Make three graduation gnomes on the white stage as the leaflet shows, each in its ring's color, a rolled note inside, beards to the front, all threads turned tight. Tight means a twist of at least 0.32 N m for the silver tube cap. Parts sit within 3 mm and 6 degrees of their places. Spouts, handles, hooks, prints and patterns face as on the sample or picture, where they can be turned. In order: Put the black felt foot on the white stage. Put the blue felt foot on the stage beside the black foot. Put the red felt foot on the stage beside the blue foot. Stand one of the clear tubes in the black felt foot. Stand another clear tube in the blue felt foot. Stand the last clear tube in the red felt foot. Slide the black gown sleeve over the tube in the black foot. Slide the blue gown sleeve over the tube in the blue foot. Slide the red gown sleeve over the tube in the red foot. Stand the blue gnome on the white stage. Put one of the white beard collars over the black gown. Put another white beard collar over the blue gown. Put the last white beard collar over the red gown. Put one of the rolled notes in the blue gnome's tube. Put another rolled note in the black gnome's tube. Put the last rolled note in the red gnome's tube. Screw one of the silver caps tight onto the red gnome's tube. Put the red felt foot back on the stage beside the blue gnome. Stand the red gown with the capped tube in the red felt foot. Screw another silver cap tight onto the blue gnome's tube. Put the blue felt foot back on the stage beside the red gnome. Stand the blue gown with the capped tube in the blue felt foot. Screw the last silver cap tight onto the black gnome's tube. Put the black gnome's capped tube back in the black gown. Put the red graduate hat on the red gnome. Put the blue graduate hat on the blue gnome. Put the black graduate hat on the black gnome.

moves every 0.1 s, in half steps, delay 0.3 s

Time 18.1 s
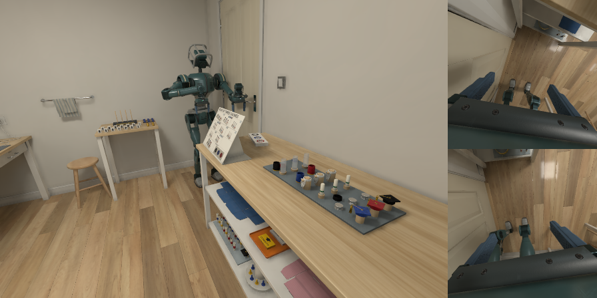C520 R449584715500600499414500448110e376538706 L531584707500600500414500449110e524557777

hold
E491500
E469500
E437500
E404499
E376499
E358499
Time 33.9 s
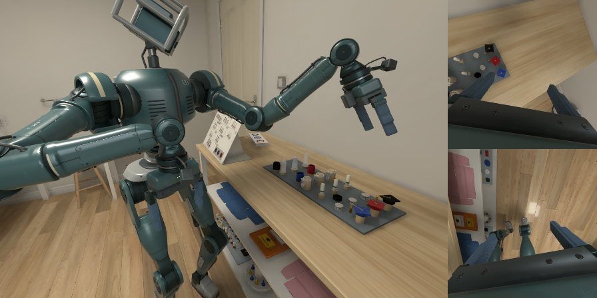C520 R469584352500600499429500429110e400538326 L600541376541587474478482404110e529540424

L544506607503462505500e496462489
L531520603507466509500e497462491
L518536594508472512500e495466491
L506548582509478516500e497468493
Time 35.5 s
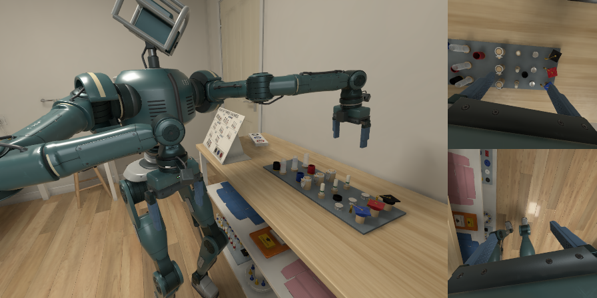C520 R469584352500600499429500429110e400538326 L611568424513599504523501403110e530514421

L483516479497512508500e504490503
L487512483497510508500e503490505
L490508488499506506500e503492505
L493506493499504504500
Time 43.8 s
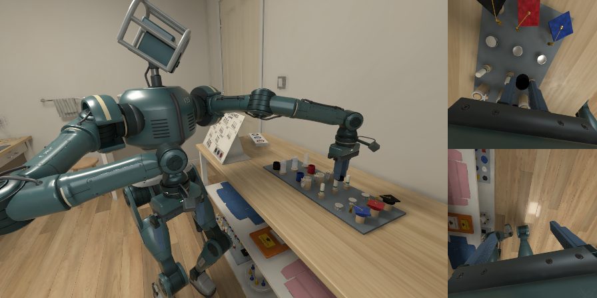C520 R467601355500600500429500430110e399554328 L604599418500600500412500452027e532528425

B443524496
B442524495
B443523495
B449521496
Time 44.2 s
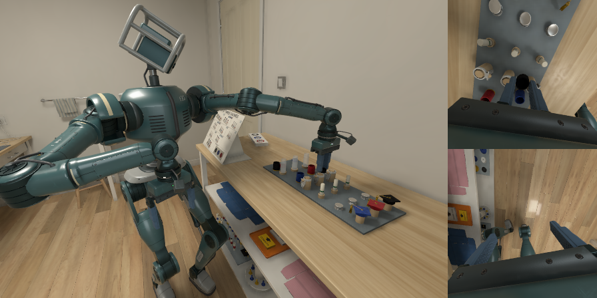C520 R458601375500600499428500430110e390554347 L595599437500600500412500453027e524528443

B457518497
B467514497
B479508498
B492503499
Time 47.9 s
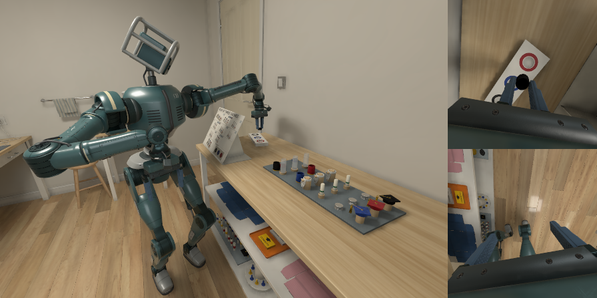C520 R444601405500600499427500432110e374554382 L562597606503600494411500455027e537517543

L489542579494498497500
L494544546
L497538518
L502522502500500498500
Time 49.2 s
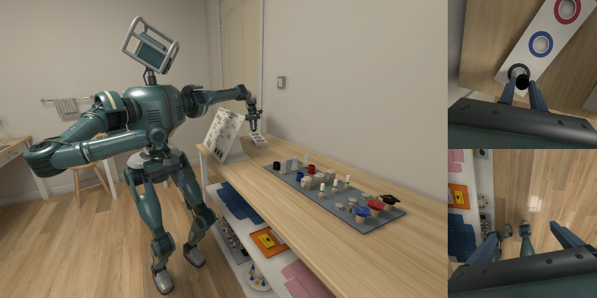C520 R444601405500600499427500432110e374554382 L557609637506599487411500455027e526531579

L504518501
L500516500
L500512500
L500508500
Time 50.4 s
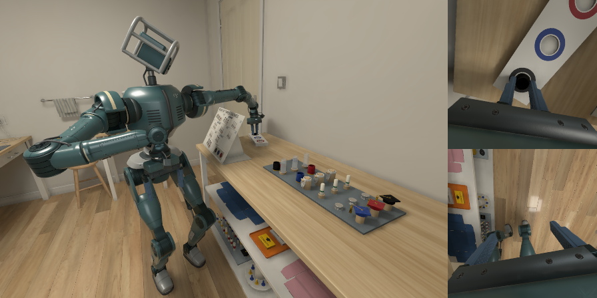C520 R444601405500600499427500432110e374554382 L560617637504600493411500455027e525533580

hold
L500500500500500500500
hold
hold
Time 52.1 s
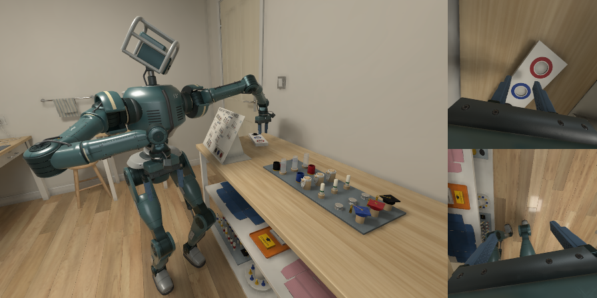C520 R444601405500600499427499432110e374554382 L570607601500600501411500455045e537517544

L536502376
L536502374
L538502374e484510429
L538504376e483512437
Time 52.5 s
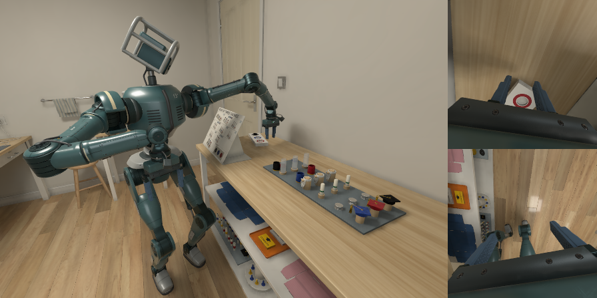C520 R444601405500600499427499432110e374554382 L577608574500600501411500455045e536515525

L536504376e482516441
L536504376e482522445
L536504378e482524453
L535504382e485528462
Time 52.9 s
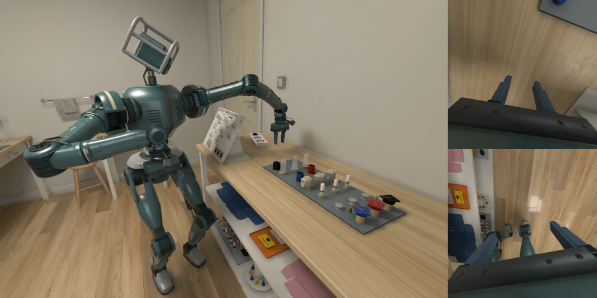C520 R444601405500600499427500432110e374554382 L585609547500600501411500455045e532517508

L530510399e492534473
L521518422e496532483
L512526455
L507528481
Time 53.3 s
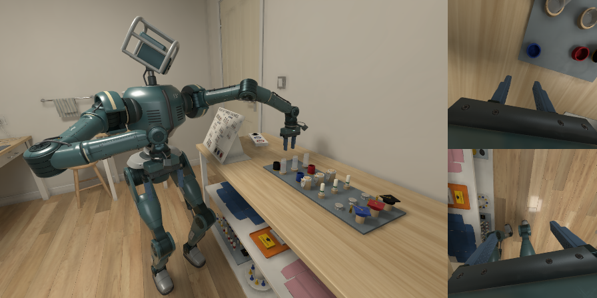C520 R444601405500600499427500432110e374554382 L592610521500600501411500455045e529523498

L503520496
hold
hold
hold
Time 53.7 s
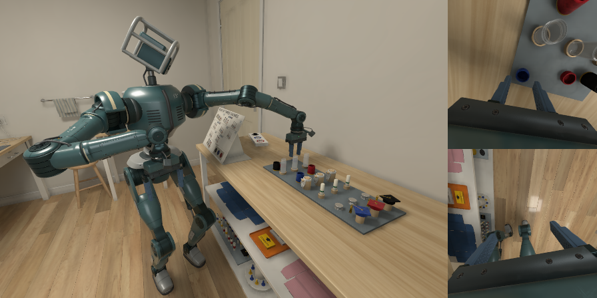C520 R444601405500600499427500432110e374554382 L595615510500600500411500455045e528529496

hold
L502510498
L503520496
L500524498
L500520500
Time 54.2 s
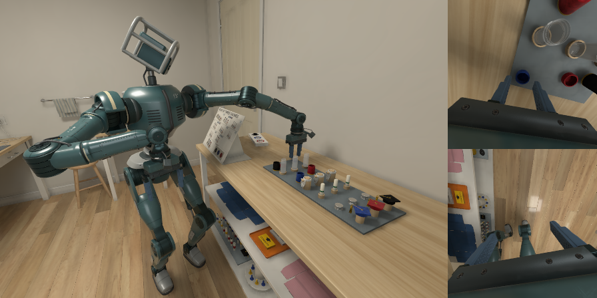C520 R444601405500600499427500432110e374554382 L595616510500600500411500455045e529530496

L500512500
hold
hold
L500500500500500500482
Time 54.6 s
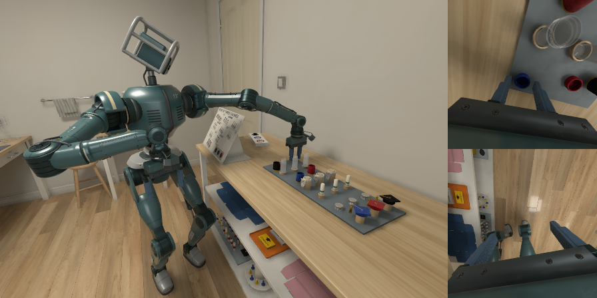C520 R444601405500600499427500432110e374554382 L595620509500600500411500455045e529533496

hold
hold
hold
hold
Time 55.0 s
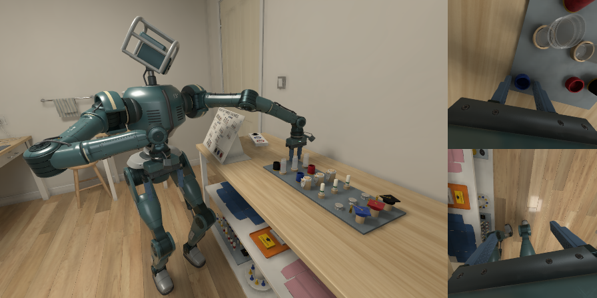C520 R444601405500600499427500432110e374554382 L595620509500600500411500455043e529534496

hold
L500502500500500500497
hold
L500502500500500500496
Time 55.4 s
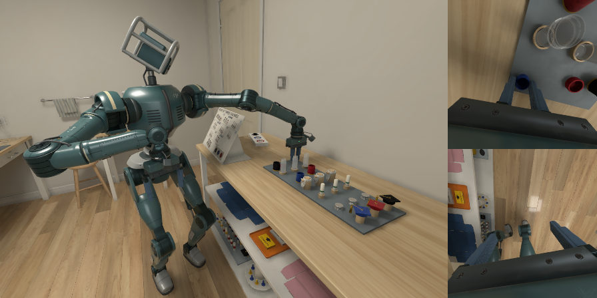C520 R444601405500600499427500432110e374554382 L595620509500600500411500455028e529533496

L500502500500500500490
hold
L500502500500500500504
hold
hold
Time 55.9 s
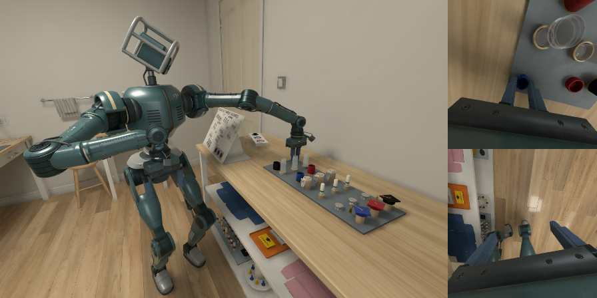C520 R444601405500600499427500432110e374554382 L595620509500600500411500455022e529533496

hold
hold
L500500500500500500497
L500500500500500500509
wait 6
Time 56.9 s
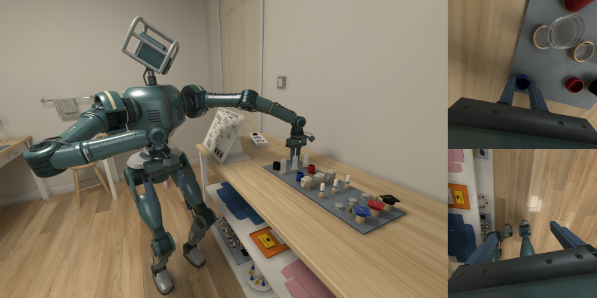C520 R444601405500600499427500432110e374554382 L595621509500600500411500455027e529534496

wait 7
L497480508
L493462521
L483454552
L472462583
L465474604e508452527
L462486614e514460540
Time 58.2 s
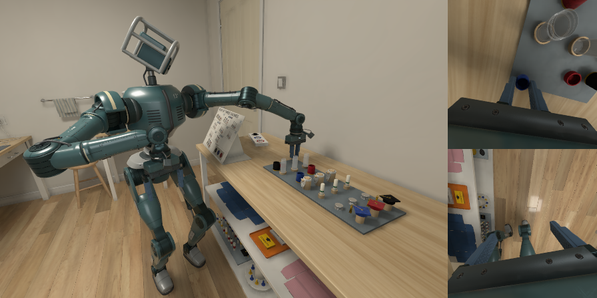C520 R444601405500600499427500432110e374554382 L594616512500600500411500455027e529530496

L461492616e516468547
L461494616e517476551
L461492616500500500500e516476557
L461494618
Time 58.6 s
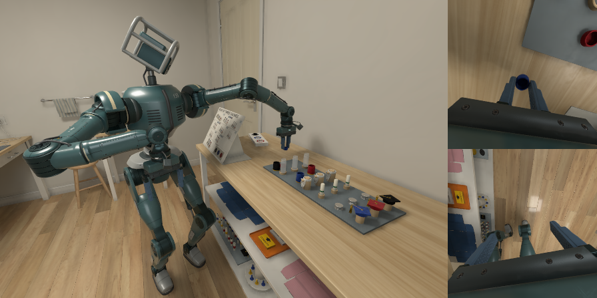C520 R444601405500600499427500432110e374554382 L587610535500600500411500455027e530521501

L463494616498500498500
L463494616496500497500
L461494618494500497500e512488589
L461494616492500497500e507490596
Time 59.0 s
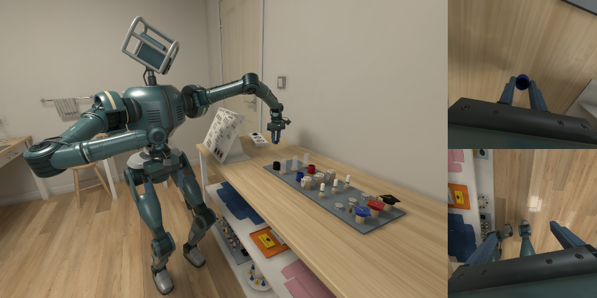C520 R444601405500600499427500432110e374554382 L579609560500600499411500455027e534516513

L461494616492500497500e502496597
L461494616494500497500e498504597
L464496614495500495500
L465498606493500495500
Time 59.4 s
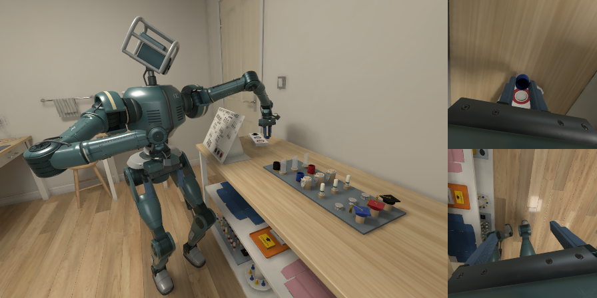C520 R444601405500600499427500432110e374554382 L571608585503600494411500455027e536513532

L471506589494500497500
L478514568496500497500
L486522538496500497500
L496526516
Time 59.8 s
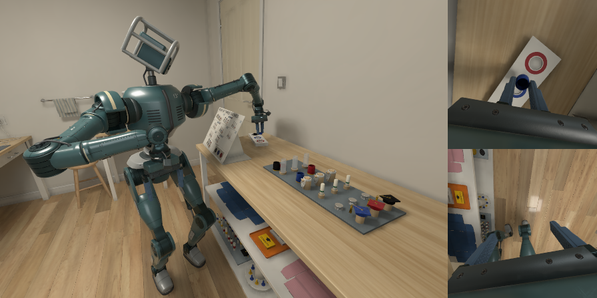C520 R444601405500600499427500432110e374554382 L563607608506599489411500455027e535516552

L500518502
hold
hold
hold
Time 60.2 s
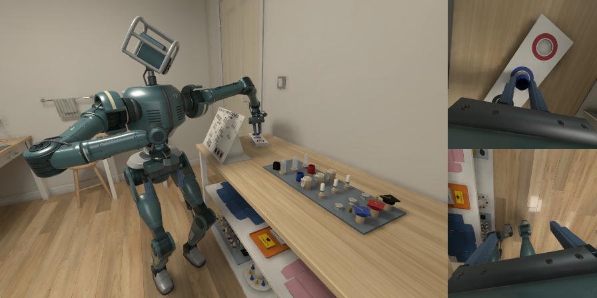C520 R444601405500600499427500432110e374554382 L561612616507599486411500455027e533521562

hold
L502506498
L503512496
L500516498
L498516500
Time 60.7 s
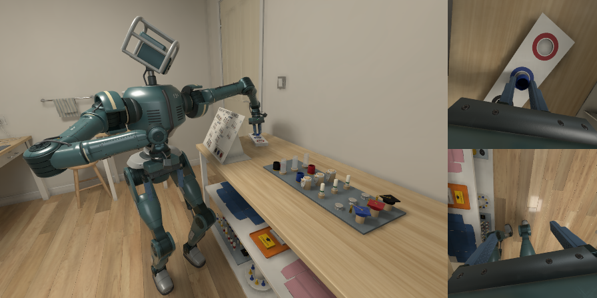C520 R444601405500600499427500432110e374554382 L561612615507599487411500455027e533521562

L500512500
L500508502
L499504504
L497504504
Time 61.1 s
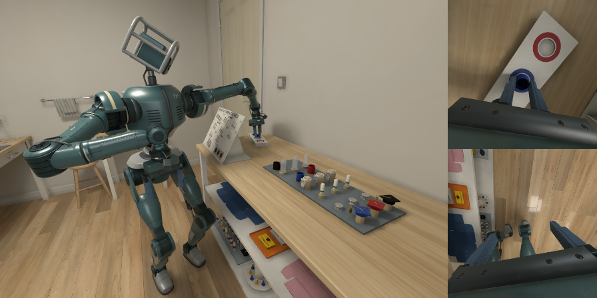C520 R444601405500600499427500432110e374554382 L561615615507599487411500455027e533522563

L498504502506500503500
L500506500513500506500
L502504498519500509500
L500504498519500511500
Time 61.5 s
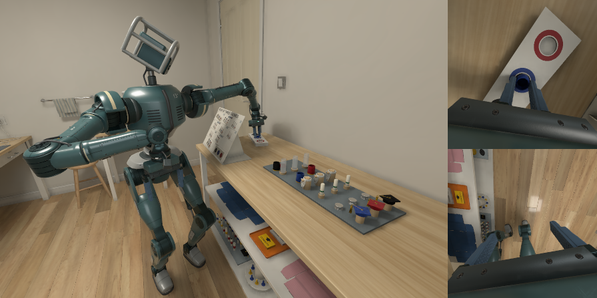C520 R444601405500600499427500432110e374554382 L561616616506599487411500455027e533523564

hold
L500500500504500503517
hold
hold
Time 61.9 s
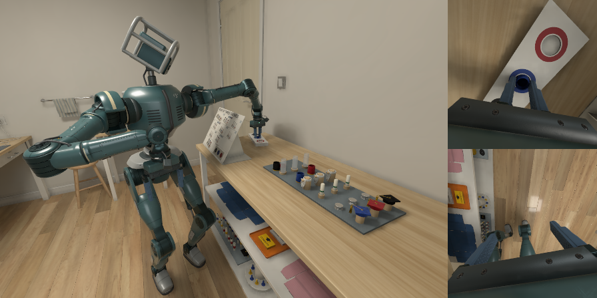C520 R444601405500600499427500432110e374554382 L561617615500600499411500455027e535523558

hold
hold
hold
L501480496
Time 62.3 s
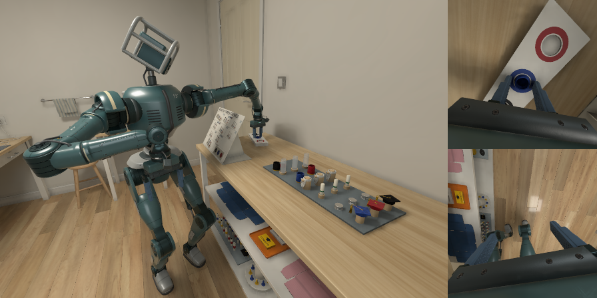C520 R444601405500600499427500432110e374554382 L561617615500600500411500455044e535524557

L502460488500498500500e501474482
L506454458500492500500e502460456
L508460426500486500500
L512474401500480500500
L512488385500476500500
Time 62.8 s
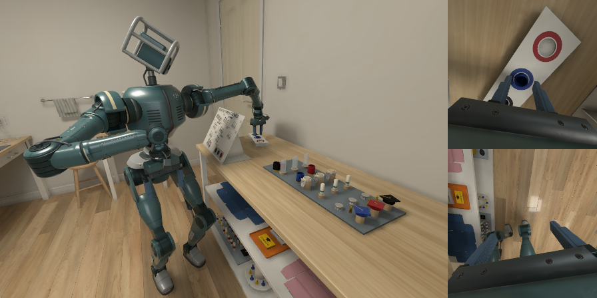C520 R444601405500600499427500432110e374554382 L561612613500600500411500454044e535521555

L513498379500472500500
L513502377500468502500
L513504377500464502500e483490405
L513504377500464500500
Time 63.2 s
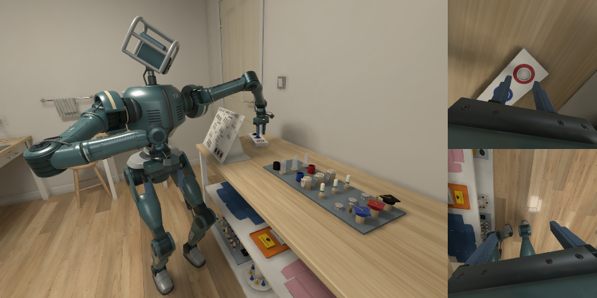C520 R444601405500600499427499432110e374554382 L564607591501600500419501441044e536513537

L513502379498464500500
L513502379498462500500
L513504377500462500500
L513504377500462502500e461510418
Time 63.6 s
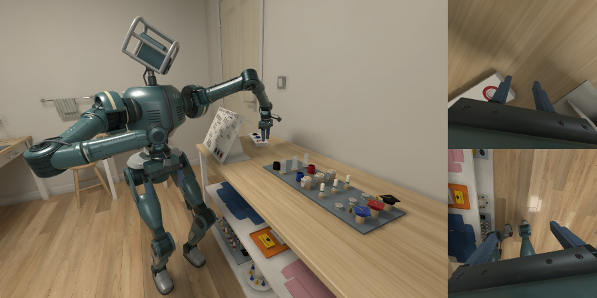C520 R444601405500600499427499432110e374554382 L566608565500600501437501422044e533511516

L513502377498464502500e460510428
L515502379498464500500e457516431
L515504377500466500500e456518437
L513504377500468500500e456518443
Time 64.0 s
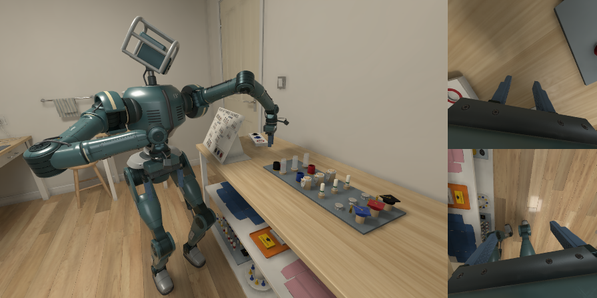C520 R444601405500600499427500432110e374554382 L569609539500600500461500408044e525513497

L515504381500472500500e460520452
L514506387500474500500
L511512405498482500500
L508518428498490500500
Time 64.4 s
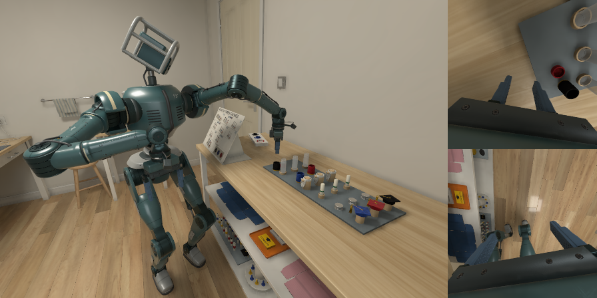C520 R444601405500600499427500432110e374554382 L572609512500600500484500401044e516517483

L506524460
L502528484
L501520496
hold
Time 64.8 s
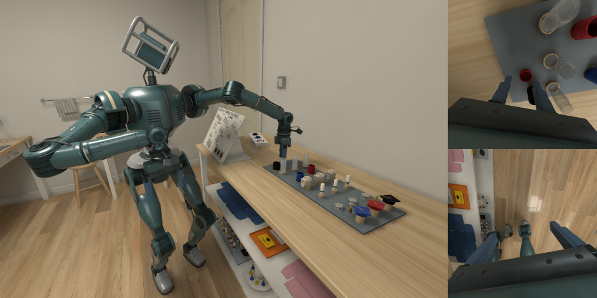C520 R444601405500600499427500432110e374554382 L574612494500600500495500400044e510522476

hold
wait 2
L500510500
L500520502
L500524502
